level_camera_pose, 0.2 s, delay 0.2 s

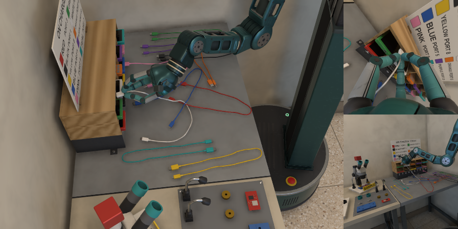R -188 858 779, -94 34 -8, -25 -47 85, 2, tips 0 -10 152, 8 5 153, -8 4 152. Base. Camera 1058, -5 78 62, 100 6 0
R453714445406534492475453585002t500500500i500500500m500500500 B500500500

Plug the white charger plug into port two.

R454715445406534492475453585000t500505497i499500500m509495495
